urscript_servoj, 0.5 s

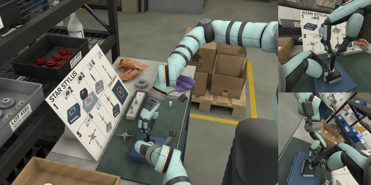R joints 74 44 -80 103 78 -51 36, 455 -13 986, 1 0 -100, 51 86 0, 3, tips 13 32 104, 20 47 105, 5 48 105. L joints 33 37 -54 105 32 -42 101, 455 6 927, 1 -74 -67, -100 -1 0, 0, tips 15 -32 104, 14 -45 105, 5 -37 60. Torso joints 340. Base. Camera 284 649 1649, 24 -77 -59, -96 -28 -2
servoj([1.2882, 0.7705, -1.3921, 1.8019, 1.3672, -0.8822, 0.6231]) # right
rq_move(245) # right
set_thumb([0.013, 0.032, 0.104]) # right
set_index([0.020, 0.047, 0.105]) # right
set_middle([0.005, 0.048, 0.105]) # right
servoj([0.5770, 0.6425, -0.9495, 1.8254, 0.5660, -0.7314, 1.7691]) # left
rq_move(255) # left
set_thumb([0.015, -0.032, 0.104]) # left
set_index([0.014, -0.045, 0.105]) # left
set_middle([0.005, -0.037, 0.060]) # left
set_torso([0.340])
set_base([0.000, 0.000, 0.0000])

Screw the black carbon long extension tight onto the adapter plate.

servoj([1.2770, 0.7412, -1.3821, 1.8658, 1.1721, -1.0796, 1.1321]) # right
rq_move(255) # right
set_thumb([0.014, 0.048, 0.098]) # right
set_index([0.018, 0.040, 0.103]) # right
set_middle([0.005, 0.041, 0.102]) # right
servoj([0.5768, 0.6402, -0.9524, 1.8190, 0.5655, -0.7294, 1.7672]) # left
set_thumb([0.013, -0.031, 0.104]) # left
set_index([0.014, -0.047, 0.105]) # left
set_middle([0.005, -0.037, 0.061]) # left
set_base([0.000, 0.000, -0.0001])
